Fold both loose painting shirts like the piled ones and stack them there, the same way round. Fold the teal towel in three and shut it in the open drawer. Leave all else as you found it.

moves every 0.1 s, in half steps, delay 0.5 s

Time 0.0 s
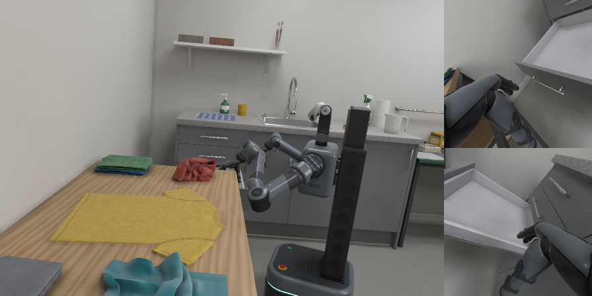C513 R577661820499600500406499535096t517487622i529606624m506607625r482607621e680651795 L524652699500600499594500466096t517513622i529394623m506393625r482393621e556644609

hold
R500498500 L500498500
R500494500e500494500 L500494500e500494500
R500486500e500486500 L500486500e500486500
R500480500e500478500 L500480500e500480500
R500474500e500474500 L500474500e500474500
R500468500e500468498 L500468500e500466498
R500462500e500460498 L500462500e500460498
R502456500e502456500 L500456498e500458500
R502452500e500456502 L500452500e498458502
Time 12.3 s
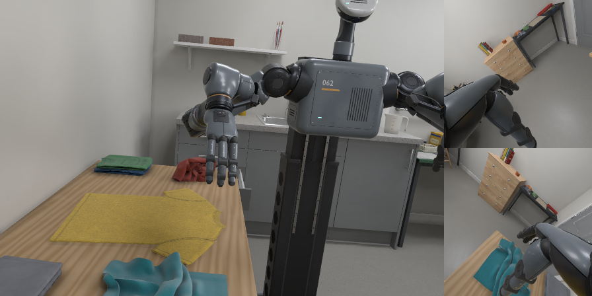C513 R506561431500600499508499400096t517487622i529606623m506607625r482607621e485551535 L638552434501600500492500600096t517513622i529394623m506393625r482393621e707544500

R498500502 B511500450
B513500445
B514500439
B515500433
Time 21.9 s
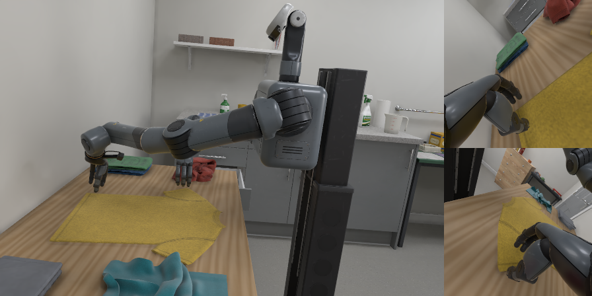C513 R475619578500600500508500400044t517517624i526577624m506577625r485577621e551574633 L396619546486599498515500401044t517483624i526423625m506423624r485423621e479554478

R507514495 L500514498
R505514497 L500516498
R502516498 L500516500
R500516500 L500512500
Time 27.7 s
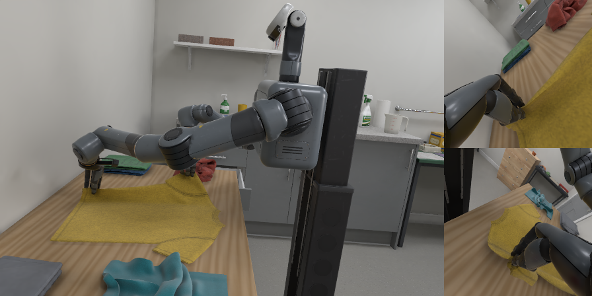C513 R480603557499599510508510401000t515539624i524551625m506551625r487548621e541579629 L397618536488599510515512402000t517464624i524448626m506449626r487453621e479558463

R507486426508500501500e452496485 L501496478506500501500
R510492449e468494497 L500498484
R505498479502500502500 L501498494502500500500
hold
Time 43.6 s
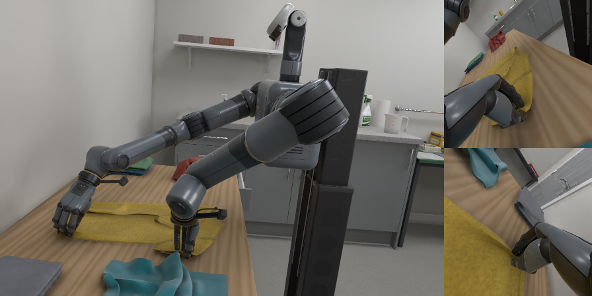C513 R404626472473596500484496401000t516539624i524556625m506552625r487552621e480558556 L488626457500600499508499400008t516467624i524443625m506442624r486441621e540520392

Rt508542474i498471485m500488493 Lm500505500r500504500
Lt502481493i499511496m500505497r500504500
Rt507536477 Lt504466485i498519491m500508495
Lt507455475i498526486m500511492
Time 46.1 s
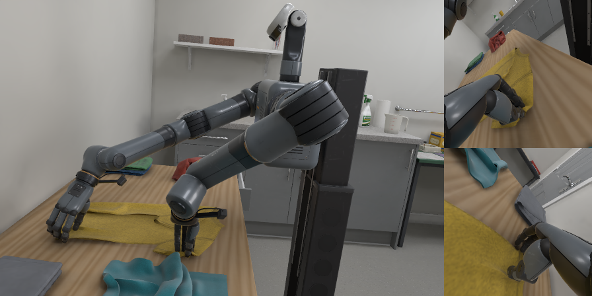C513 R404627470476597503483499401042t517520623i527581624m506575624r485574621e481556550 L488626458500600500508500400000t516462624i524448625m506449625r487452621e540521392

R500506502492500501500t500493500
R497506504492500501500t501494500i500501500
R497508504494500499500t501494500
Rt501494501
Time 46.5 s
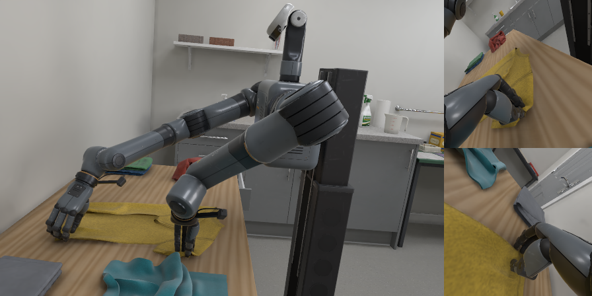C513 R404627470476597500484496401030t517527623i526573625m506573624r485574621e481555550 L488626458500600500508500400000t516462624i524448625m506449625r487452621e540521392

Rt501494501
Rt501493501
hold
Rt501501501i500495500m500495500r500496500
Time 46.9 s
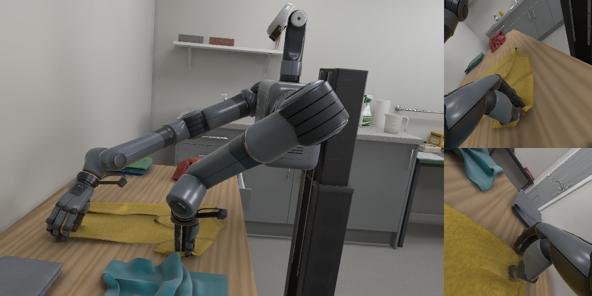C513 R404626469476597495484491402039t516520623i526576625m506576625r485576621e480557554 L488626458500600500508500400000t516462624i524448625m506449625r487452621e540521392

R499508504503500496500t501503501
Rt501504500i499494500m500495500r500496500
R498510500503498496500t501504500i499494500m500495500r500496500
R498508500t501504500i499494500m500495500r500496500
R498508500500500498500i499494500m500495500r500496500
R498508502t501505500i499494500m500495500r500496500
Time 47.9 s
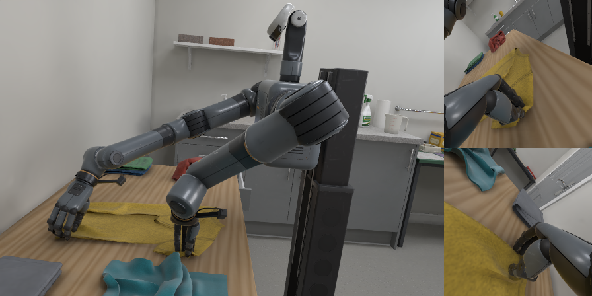C513 R404627470478597497484493402028t516523624i525567625m506568625r485569621e481556551 L488626458500600500508500400000t516462624i524448625m506449625r487452621e540521392

Rt501506500i499493499m500495500r500496500
Rt501506500i499492499m500494500r500496500
R500508502t501506500i499493499m500494500r500496500
R500508502t501507500m500494500r500496500
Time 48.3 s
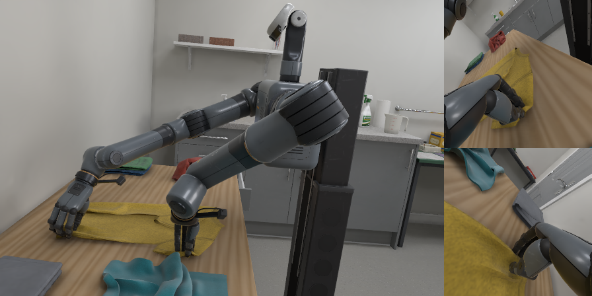C513 R404627470478598497484493402018t516526624i525560625m506561625r486564621e481556551 L488626458500600500508500400000t516461624i524448625m506449625r487452621e540521392

R500508502t501507500m500494500r500496500
Rt501508498i500496499m500497499r501493500
Rt503525491i499487494m500493496r501492500
Rt506538481i498478489m500488493
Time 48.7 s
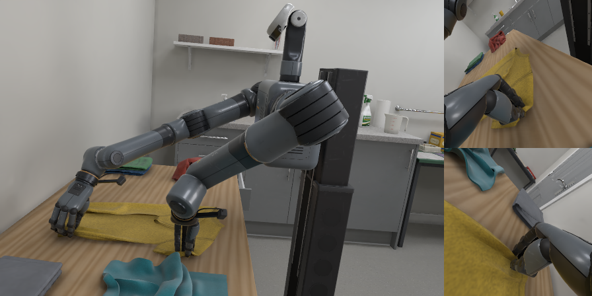C513 R404627471478598497484493402004t516532624i524551625m506554625r486559621e480556552 L488626458500600500508500400000t516461624i524448625m506449625r487452621e540521392

Rt508544476i498474486m500486492
hold
Rt508542476
hold
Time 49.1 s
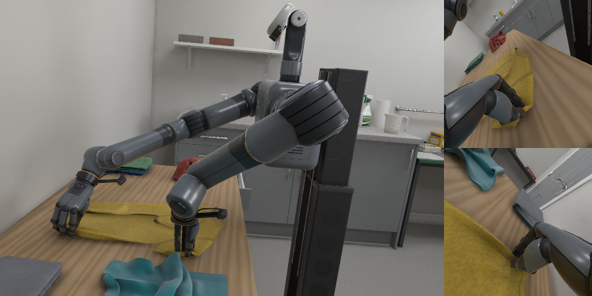C513 R404627471478598497484493402000t516535624i524550625m506550625r487552621e480556552 L488626458500600500508500400000t516461624i524448625m506449625r487452621e540521392

hold
R500498500 L500496500499500496500
R500490502498500500500 L500484500499500494500
R498486502 L497476504499500494500i498527486
R499484504496498499500 L499472506497500493500
R501484504 L500470510497500493500
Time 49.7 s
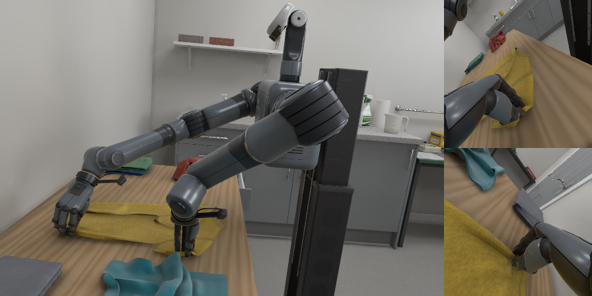C513 R404627471478598497484493402000t515538624i524550625m506549625r487548621e480556552 L488626458500600500508500400000t516461624i524448625m506449625r487452621e540521392

R501488506496500499500 L498470512497500491500
R499488506496500501500 L498470516497500491500
R499486508496498501500 L497470520497500493500
R499484510496498499500 L498468526497500493500
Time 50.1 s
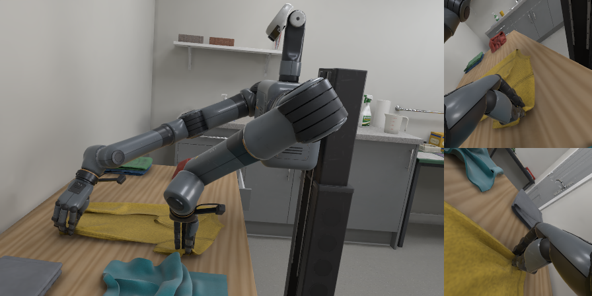C513 R404625471478598496484492402000t515538624i524550625m506549625r487548621e479556555 L488623458503600499508499400000t516461624i524448625m506449625r487452621e540519392

R500484512496498499500 L497468532497500491500
R498486514496498499500e496496526 L497470536499500492500
R500488516494498499500e494496527 L498472542499500494500e490538497
R499488518 L497472548497500493500e497582493
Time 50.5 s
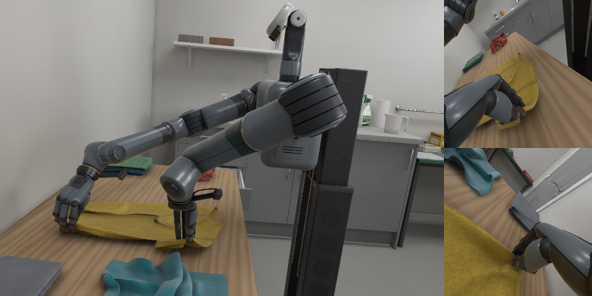C513 R404622472478597493485489402000t515538624i524550625m506549625r487548621e479557559 L488616460509600497508496400000t516461624i524448625m506449625r487452621e539517392

R499488520496500499500 L497476550497498493500e500616498
R499490520494498499500 L494480552499498494500e491618509
R499494522494498501500 L493482558499498494500e473598518
R496496524494498501500 L495488562e460574526
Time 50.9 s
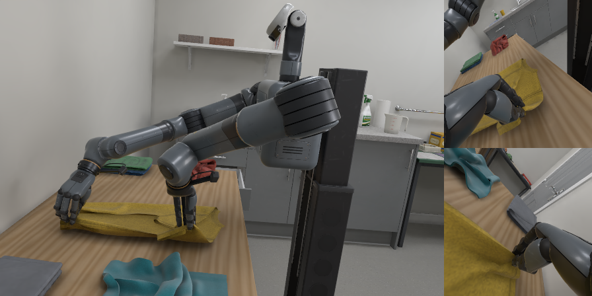C513 R404619474478597490486486402000t515538624i524550625m506549625r487548621e477556564 L488610467515599495508494401000t516461624i524448625m506449625r487452621e537519392

R496498526494498499500 L496494564e457560528
R498500526494498499500 L497498562
R500502524 L497502560
R498502524496498499500 L497508558
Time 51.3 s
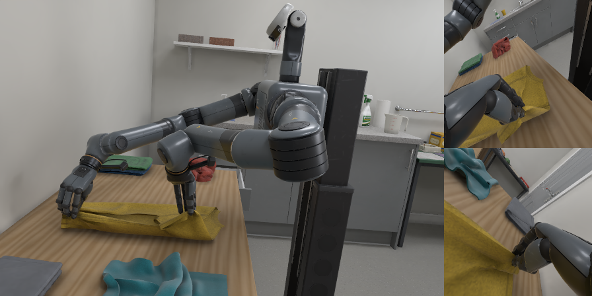C513 R403616478479597486487483402000t515538624i524550625m506549625r487548621e477556570 L487604478520598494508492401000t516461624i524448625m506449625r487452621e536540392

R498504524494498499500 L498510556
R497506522494498499500 L498514552
R497508520494500499500 L499518550
R499510518494500499500 L497520544
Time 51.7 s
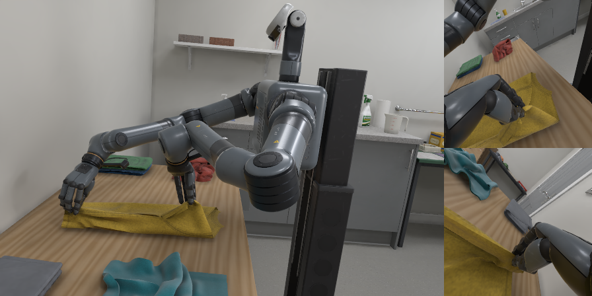C513 R402616484479596481488478403000t515538624i524550625m506549625r487548621e477558575 L486603491522597493509491401000t516461624i524448625m506449625r487452621e527554398

R500508516496498501500 L498520540
R498508514496498501500 L499522534
R498510514496498499500 L498524530
R498510512496498499500 L498526524
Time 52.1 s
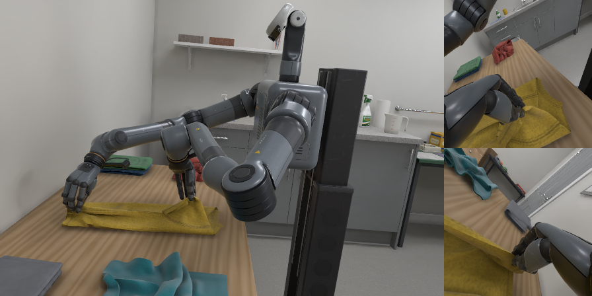C513 R402616489479595478489475404000t515538624i524550625m506549625r487548621e478560579 L485605504522597493508491401000t516461624i524448625m506449625r487452621e518563406

R499510508496498499500 L499526520
R501510506496500499500 L500524516
R501510504496500499500 L500522512
R499508504 L500520510
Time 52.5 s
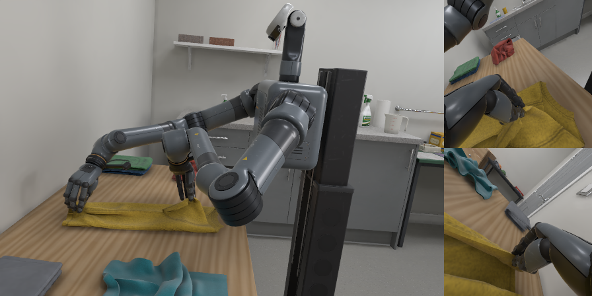C513 R401618492479594474490471405000t515538624i524550625m506549625r487548621e480562582 L484610512522597493508491401000t516461624i524448625m506449625r487452621e513569412

R500508502498498502500 L501520506
R500508500496498501500 L500520502
R500506502 L502516502
R500504502 L502510500
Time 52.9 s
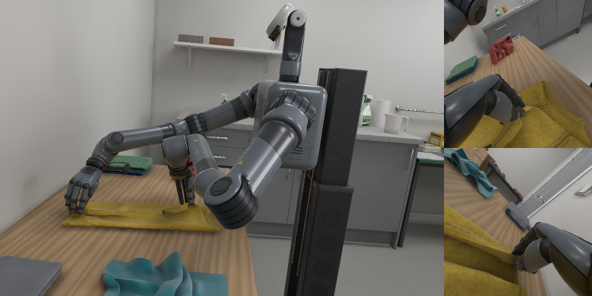C513 R401621494480593471490469406000t515538624i524550625m506549625r487548621e481563582 L484615517522597493508491401000t516461624i524448625m506449625r487452621e512572416

hold
L500500500
hold
Rt508540477m500487492 Lt507459476
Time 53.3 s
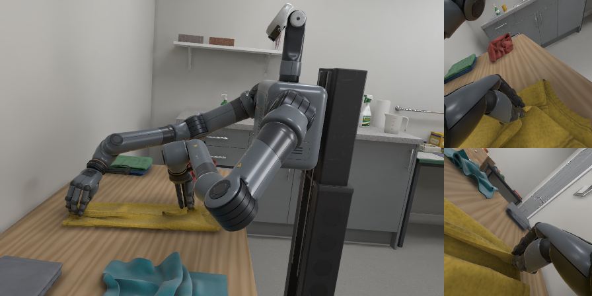C513 R401623495479593469491466406000t515538624i524550625m506549625r487548621e481565581 L484620518521597493509491401000t516461624i524448625m506449625r487452621e512574417

R500498500506498499500t506528486i499486493m500496496r499507501 L499500504t505472486i499516493m500504496r499493501
R500496500514498498500t503502497i501509500m500512499r499515501 L499498506t502499497i501494499m500488499r499485501
R500496500517498496500t502483500i502521501m500525501r498522501 L499498506t501519500i502479499m500482500r498478501
R500496500517498496500t502478501i502523499m500521500r499516500 L499500506t501523501i502479500m500484501r499484500
R500496500517496496500t501480501i502518499m500514500r499509499 L499500506t500521501i502482499m500486501r499491499
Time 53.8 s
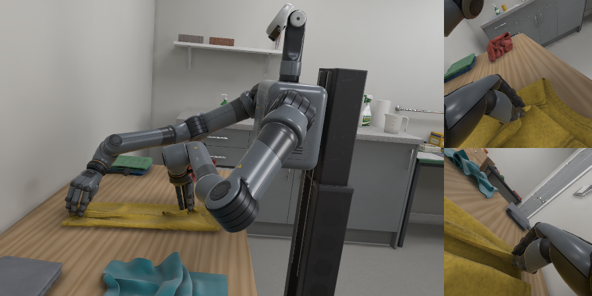C513 R401623495479593468491466406000t515538624i524550625m506549625r487548621e481565581 L484621519521597493508491401000t516461624i524448625m506449625r487452621e512575418

R502496500517496496500t500492500i501507499r499507499 L501498506t500508500i501494499r499493499
R500496500517498496500 L501498506t500501500i500499500m500496500
R502498500517498496500 L499498506
R500496500516498498500 L499498506
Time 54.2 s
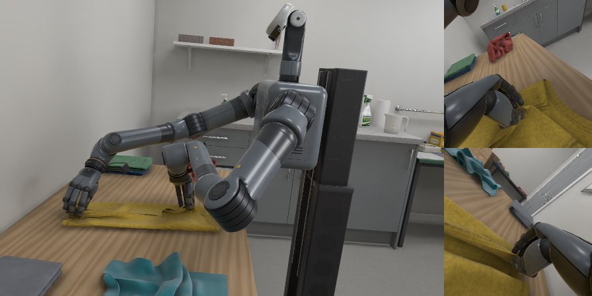C513 R401623495482596477492475403018t517531623i525564625m506567625r486566622e480562579 L484621520521597493508491401018t517469623i525435625m506435624r486434622e512575418

R500498500516498498500 L501498506
R500496498514498498500 L499494504
R502498498512498498500 L500490502
R502498500512498498500 L500488500
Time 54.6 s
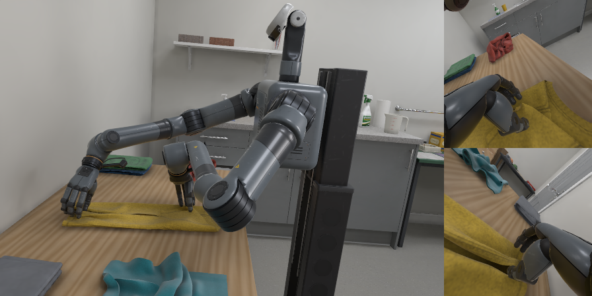C513 R401622495485598488494487401041t517518623i526575624m506575624r485575621e478558576 L484621521521597493508491401041t517482624i526424625m506425625r485425621e511575419

R502498500512498498500 L500486500
R502498500514498498500 L500486500
R502500502514498498500 L498486500
R502498500514496498500 L498488500
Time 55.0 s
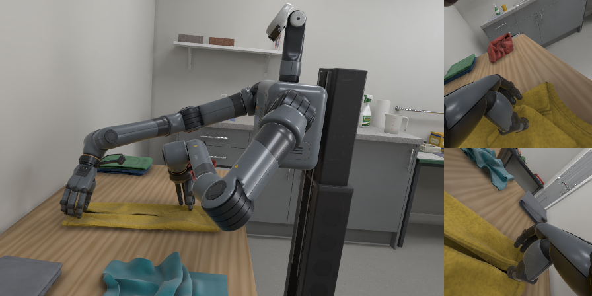C513 R402622495486599499496499400041t517518623i526575624m506575624r485575621e476555572 L483620522521597493508491401040t517482624i526425625m506425625r485425621e510576420

R502498502516498498500 L500490500
R502498502516498498500 L498490498498500500500
R501498504516498498500 L497490493496498501500
R501498506512498498500 L496490483495496505500
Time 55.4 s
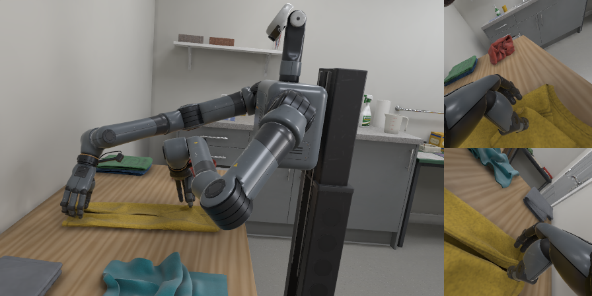C513 R402622496487599508497508400041t517518623i526575624m506575624r485575621e475552567 L483617522521597493508491401040t517482624i526425625m506425625r485425621e510575420

R501498508508498499500 L494492471495494507500
R500500512 L492494456493494505500
R499500518502500500500 L492494448493494505500
R501500522e492496527 L492496444493494507500
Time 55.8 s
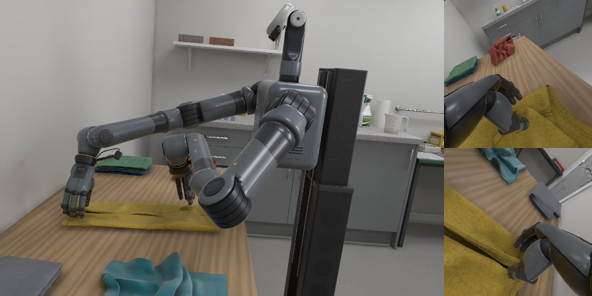C513 R402621497489597520500521402041t517518623i526575624m506575624r485575621e475549561 L483615522521597492509490401040t517482624i526425625m506425625r485425621e509574420

R500500524 L492496444493494507500
R500500528 L494500448491494505500
R499500532 L495504453491494503500
R499500536 L497514453491494503500
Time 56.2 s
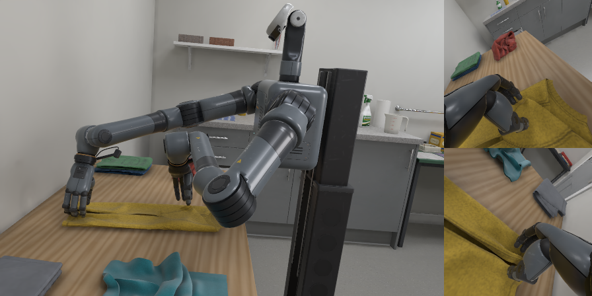C513 R403621499489596525501526403041t517518623i526575624m506575624r485575621e475548559 L482613516518598490513487402040t517482624i526425625m506425625r485425621e511571416

R499500536 L497522455490494502500
R499500534 L497524465490494500500
R499500534 L497522477490494500500
R499500534 L494518497
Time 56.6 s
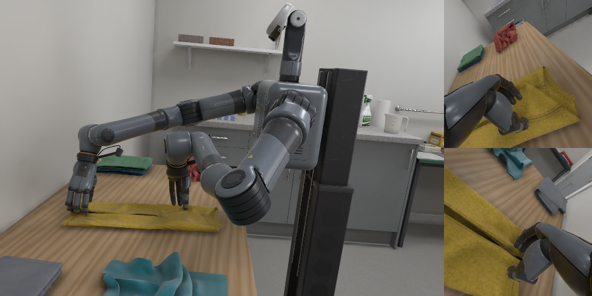C513 R402621505489596526501526403041t517518623i526575624m506575624r485575621e474548565 L480612502514598484519482403040t517482624i526425625m506425625r485425621e517566408

R500500530 L493512517
R500498526496504497500 L492508529
R500494524492508499500 L489504535
R503484523488510498500 L485502544
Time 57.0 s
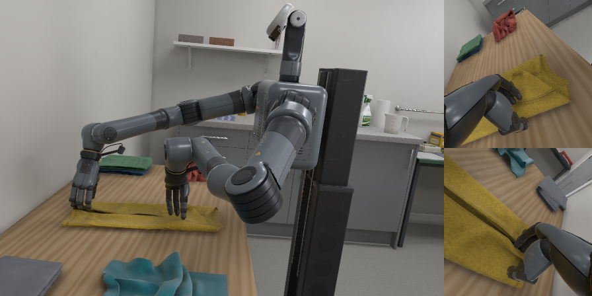C513 R402621513489596526501526403041t517518623i526575624m506575624r485575621e474549573 L479617493514597478523476406040t517482624i526425625m506425625r485425621e521562404

R503476521486514498500 L484500556
R503472519486516498500 L482500564
R503470519486514498500e509492546 L480500566
R505474519488512498500 L480500566
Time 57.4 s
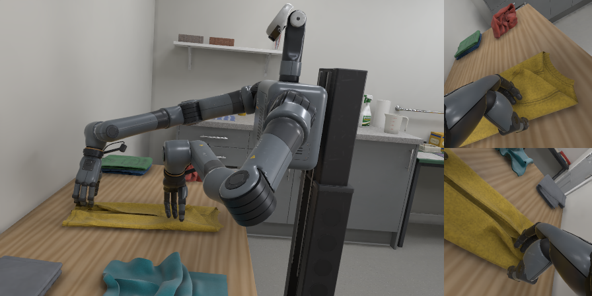C513 R402621519490597524499524403041t517518623i526575624m506575624r485575621e474549579 L477619497514596477524474407040t517482624i526425625m506425625r485425621e519565406

R507478521490512499500 L480500564
R509482522492512499500 L484500556
R509484522494512499500 L487500547
R511486522496512497500 L491500533
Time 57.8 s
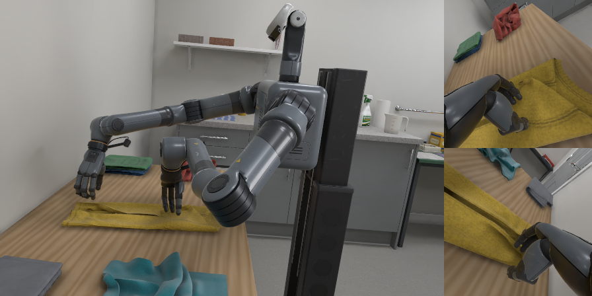C513 R402616523493599515489514402041t517518623i526575624m506575624r485575621e476550589 L473620509514596476524474407040t517482624i526425625m506425625r485425621e510571416

R513486522498510498500 L493496519504498501500
R515486522498510500500 L495484503508496501500
R517488523496510499500 L499470492512492502500
R519488525496510497500 L502462484514492500500
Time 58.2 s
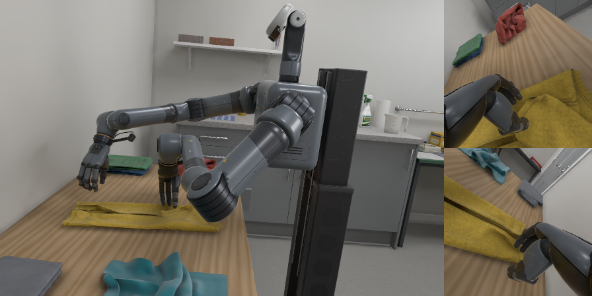C513 R403611527495599509481508402041t517518623i526575624m506575624r485575621e478549599 L469620522514596476524473407040t517482624i526425625m506425625r485425621e502574427

R519488525498510498500 L503460478514492500500
R519490523498508500500 L502470476512492500500
R521490523498508500500 L502484476510492500500
R521492523498508498500 L502492472508492501500
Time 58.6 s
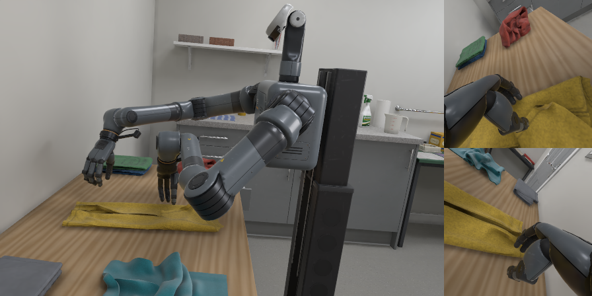C513 R406608532496600507473506404041t517518623i526575624m506575624r485575621e481548606 L468618525514597480526477406040t517482624i526425625m506425625r485425621e500575431

R521492523496508497500 L503496466506490501500
R521494521496508499500 L504496460506492501500
R523496524498508500500 L505496456506492501500
R523494522498508500500 L503498454506492501500
